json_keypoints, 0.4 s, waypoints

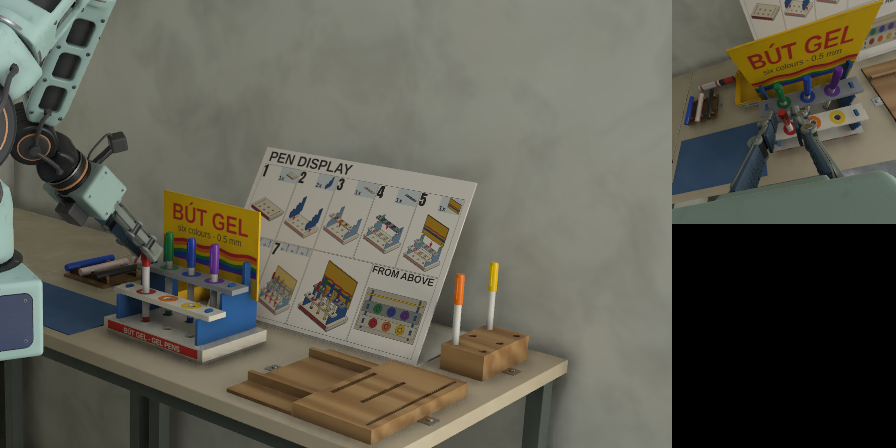R 398 411 129, 68 26 -69, 36 -93 0, 27. Base. Camera -196 -1159 567, 50 84 -23, 86 -50 5
{"arm": {"points": [316.7, 379.7, 212.1, 389.3, 433.0, 129.5, 406.2, 389.5, 129.4]}, "base": [0.0, 0.0, 0.000]}

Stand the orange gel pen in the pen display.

{"arm": {"points": [310.7, 362.5, 273.8, 383.3, 415.5, 191.0, 400.0, 372.0, 191.0]}, "base": [-0.1, 0.1, 0.000]}
